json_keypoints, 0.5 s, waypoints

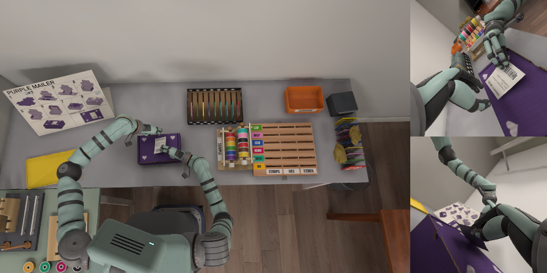R 469 -9 910, 32 77 -56, 36 45 82, 0, tips 13 36 104, 18 44 105, 4 45 105. L 545 34 930, 0 0 -100, -15 99 0, 26, tips 13 -20 105, 18 -59 105, 4 -58 105. Base. Camera 168 -221 2206, 27 0 -96, -3 -100 -1
{"right": {"points": [430.5, -100.6, 976.9, 465.3, -13.0, 901.9, 472.5, -4.1, 918.3], "thumb": [13.2, 35.7, 104.1], "index": [18.1, 44.2, 105.2], "middle": [4.1, 45.0, 105.0]}, "left": {"points": [544.9, 33.8, 1049.8, 542.0, 57.3, 930.0, 549.0, 11.5, 929.8], "thumb": [12.7, -19.5, 104.6], "index": [17.8, -58.9, 105.1], "middle": [3.8, -58.2, 105.0]}, "base": [0.0, 0.0, 0.000]}

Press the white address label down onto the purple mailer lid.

{"right": {"points": [427.8, -102.6, 970.3, 461.6, -15.2, 894.6, 468.9, -6.2, 910.9], "thumb": [15.2, 43.7, 101.1], "index": [17.4, 37.7, 102.7], "middle": [3.8, 41.6, 103.2]}, "left": {"points": [543.3, 30.4, 1045.7, 540.4, 53.9, 925.8, 547.4, 7.8, 925.6], "thumb": [12.8, -19.6, 104.6], "index": [18.0, -59.7, 105.4], "middle": [3.8, -58.3, 105.0]}, "base": [0.0, 0.1, 0.000]}
